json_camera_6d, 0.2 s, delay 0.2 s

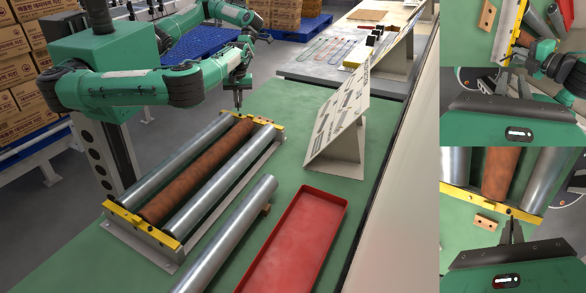R 74 -170 1172, 7 80 59, -100 1 9, 5. L 85 -319 1202, -25 96 -8, -34 -16 -93, 24. Base. Camera 1517, -6 -80 -59
{"right": {"position": [0.074, -0.170, 1.172], "rotation": [-0.068, 0.595, -0.801, -0.995, 0.013, 0.095], "gripper": 0.005}, "left": {"position": [0.085, -0.319, 1.202], "rotation": [0.907, 0.206, -0.367, -0.338, -0.164, -0.927], "gripper": 0.024}, "base": [0.000, 0.000, 0.000]}

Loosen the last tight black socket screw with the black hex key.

{"right": {"position": [0.082, -0.158, 1.168], "rotation": [-0.085, 0.593, -0.800, -0.994, 0.008, 0.112], "gripper": 0.000}, "left": {"position": [0.085, -0.319, 1.202], "rotation": [0.907, 0.206, -0.367, -0.338, -0.164, -0.927], "gripper": 0.024}, "base": [0.000, 0.000, 0.000]}
